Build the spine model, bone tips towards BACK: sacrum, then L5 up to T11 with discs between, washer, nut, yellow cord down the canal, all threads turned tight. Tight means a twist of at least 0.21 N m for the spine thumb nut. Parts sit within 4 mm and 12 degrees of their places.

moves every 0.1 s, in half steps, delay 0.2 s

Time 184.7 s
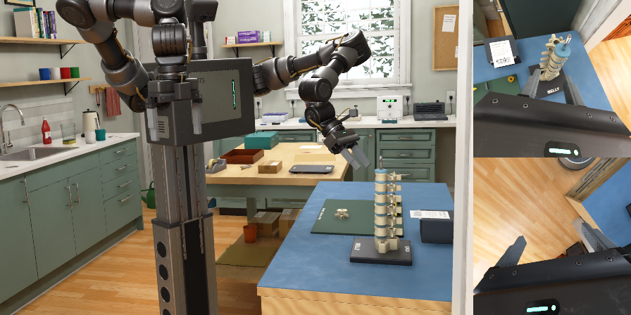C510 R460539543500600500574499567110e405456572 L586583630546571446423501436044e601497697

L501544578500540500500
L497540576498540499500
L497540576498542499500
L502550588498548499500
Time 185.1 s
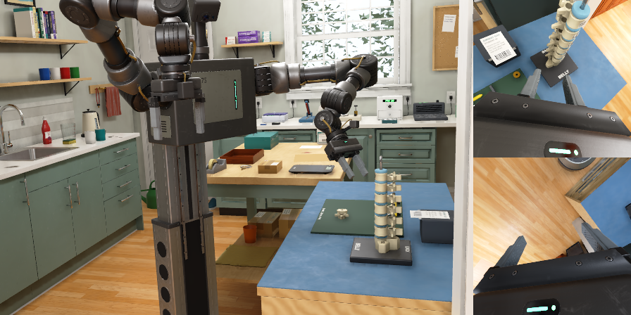C510 R461538544500600500574500567110e406456572 L587593646529572437409500459044e610517737

L505562606498556499500
L505570621496562500500
L503572624496564500500
L500572625498564499500
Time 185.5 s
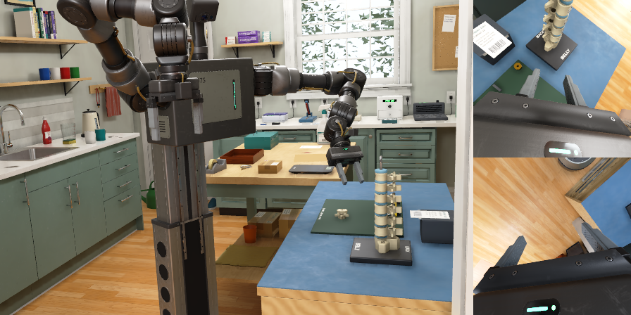C510 R460539544500600500574500567110e405456572 L586601661511572431401500485047e606525762

L498570621500564500500
L497570618500562500500
L499566612499558502500
L500556594500548500500
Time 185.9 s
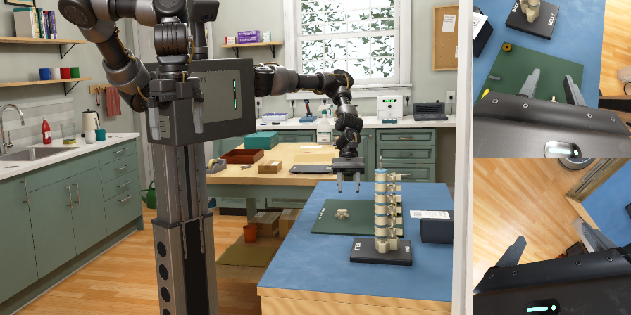C510 R460538544500600500574500567110e406456572 L587617687478571433405500532047e597525781

L500538568500534500500
L498522537500520500500
L498508515
hold
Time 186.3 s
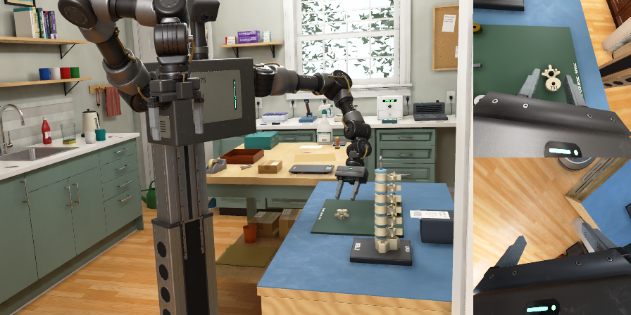C510 R461539544500600500574500567110e406456572 L587626703460570441418501557047e597526781

hold
hold
L496516495
L490532489502496501500
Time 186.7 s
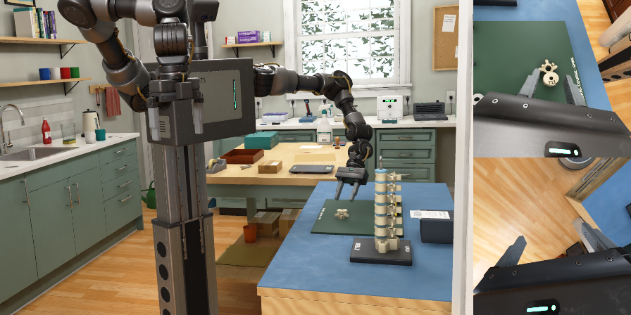C510 R461539544500600500574500567110e406456572 L587627705458570443420500560047e597526781

L487546487502494501500
L490546486500494500500
L494538491
L496528495
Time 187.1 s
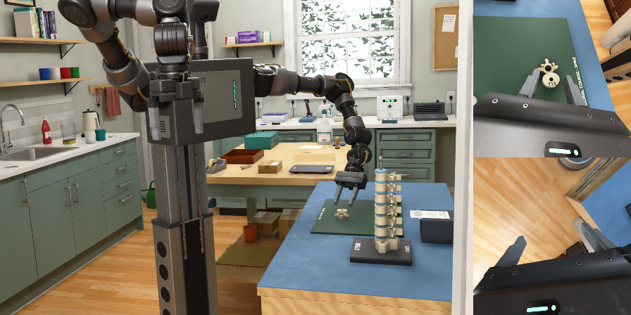C510 R461539544500600500574500567110e406456572 L585633703459571442418500558047e599531776

hold
hold
hold
L500500500
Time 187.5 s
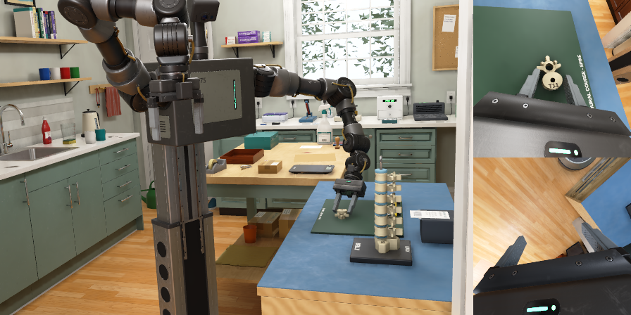C510 R461539544500600500574500567110e406456572 L584638702459570442418500557047e599533774

hold
L500500500500500500460
L500500500500500500460
L500500500500500500460
L500500500500500500490
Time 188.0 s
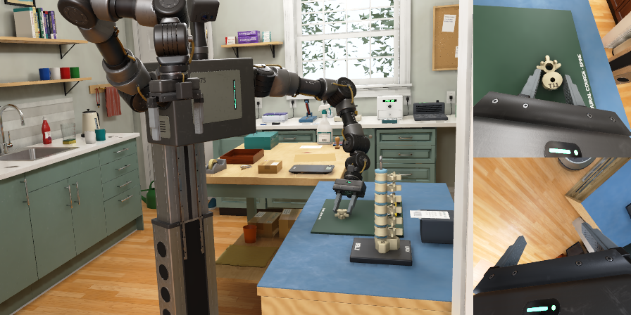C510 R461539544500600500574500567110e406456572 L584638702459570442418500557037e599533774

L500488500500500500490
L499466497500500500490
L503438480500496500500
L506416452500488500500
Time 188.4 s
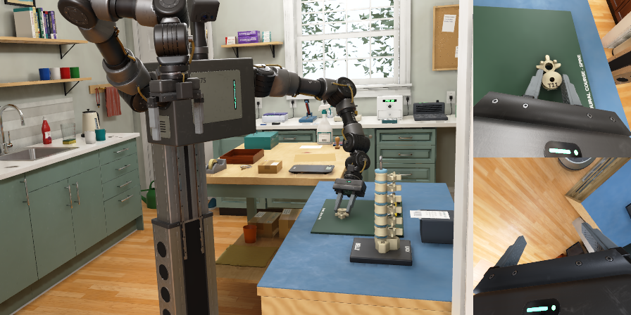C510 R461539544500600500574500567110e406456572 L585637702460570442418500557035e599533775

L509404425500482500500
L512404404500478500500
L514408394500476500500
L515410389500474500500e521478466
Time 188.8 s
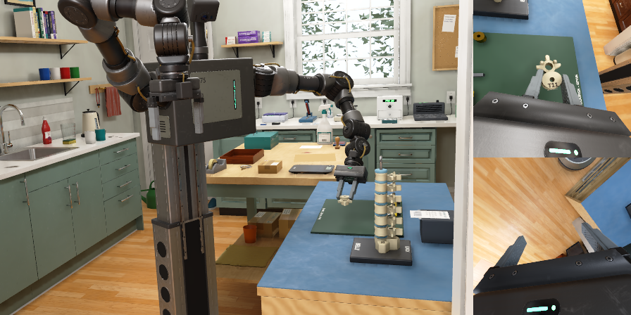C510 R460538544500600500574500567110e406456572 L586619690466571438412500548035e598526779

L515410389500474500500
L515408392500474500500
L514412398498472499500
L514416405498470499500
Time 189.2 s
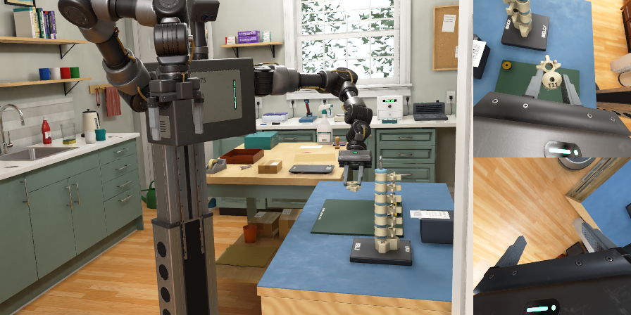C510 R461539544500600500574500567110e406456572 L589601668477571433405500532035e603522770

L513420411500458500500
L513422414500440500500
L514424417500428500500e529458393
L514426421500426500500e526436360
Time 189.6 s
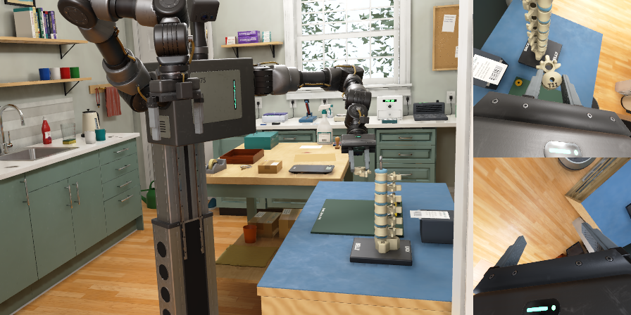C510 R461539544500600500574500567110e406456572 L591587653493571430401500510035e606519762

L513426423500426500500e513410327
L512430427500430500500
L514432429500430500500
L516442430501436498500e441388303
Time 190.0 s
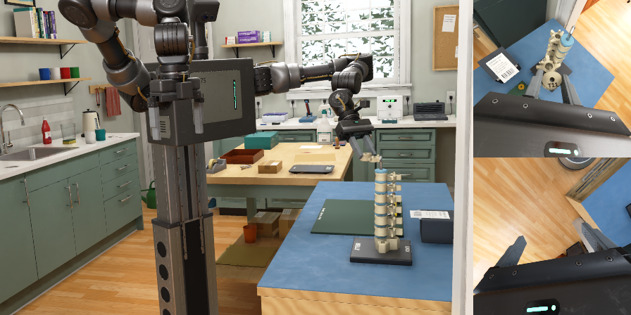C510 R461538544500600500574500567110e406456572 L594571636530571436410499457035e610503728

L514454429501444498500e421396324
L513472423501454498500e415416353
L513490419502466501500e421448378
L513506430502478501500
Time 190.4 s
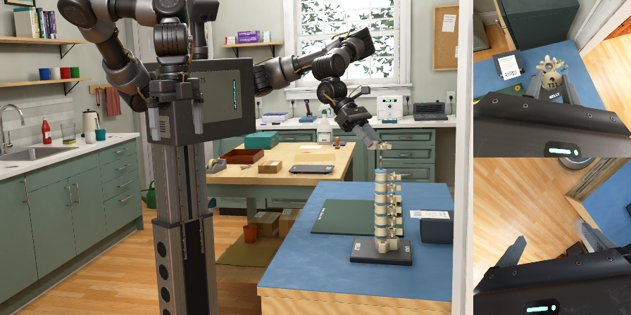C510 R460539544500600500574500567110e406456572 L596562621551570451431500427035e596484695

L511516452500486500500
L508516476
hold
hold
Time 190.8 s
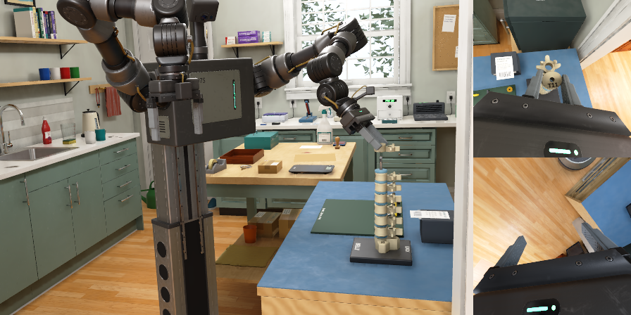C510 R461539544500600500574500567110e406456572 L598564610557571458440500420035e588483682

hold
hold
L498502499
L500506500
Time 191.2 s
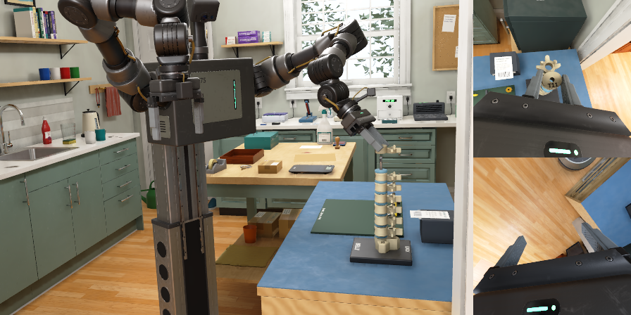C510 R461539544500600500574500567110e406456572 L598564610557570457440500420035e589483682

L500510500500498500500
L502512501
L500512500
L499512502
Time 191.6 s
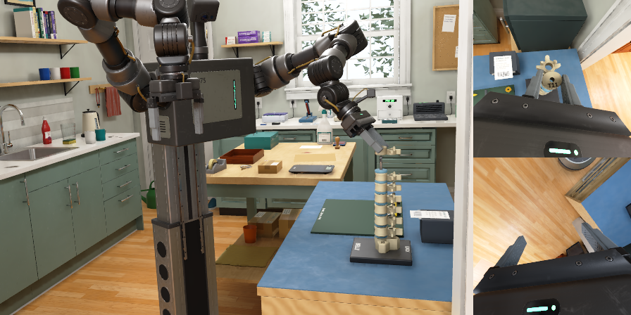C510 R461539544500600500574500567110e406456572 L598565610557571458441500419035e588484681

L499512502
L500512500
L500512500
L500512500
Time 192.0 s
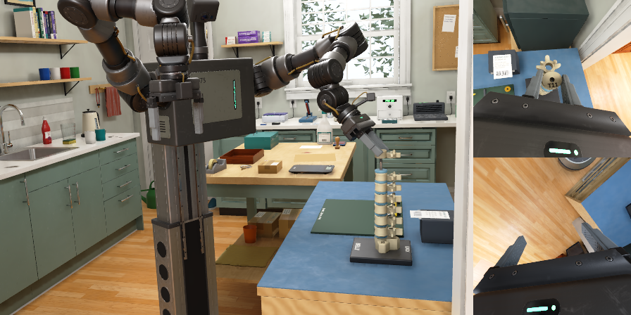C510 R461539544500600500574500567110e406456572 L598568610557571458441500419035e589486680

L499512502500498500500
L500512500
L500510500
hold
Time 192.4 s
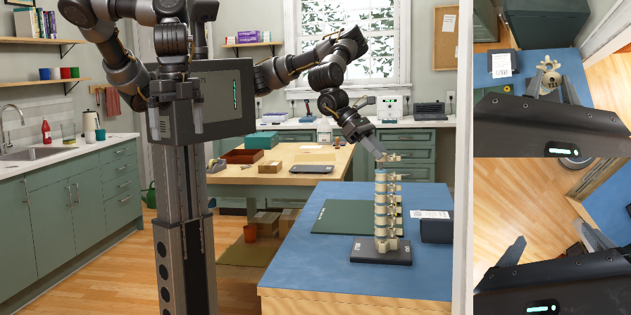C510 R461539544500600500574500567110e406456572 L598570610557571458441500419035e589488679

hold
hold
L499512502
L499524502
L499528502
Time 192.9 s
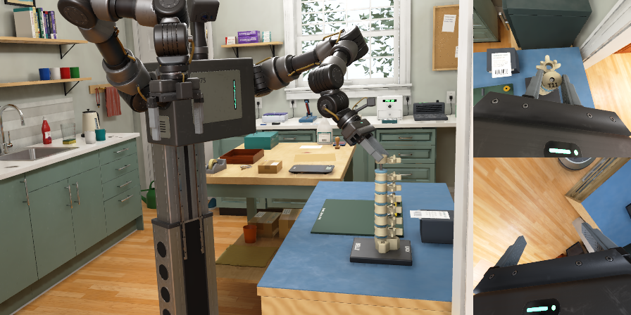C510 R461539544500600500574500567110e406456572 L598571610557571458441500419035e589488679

L500522500500500500518
L500512500
hold
hold
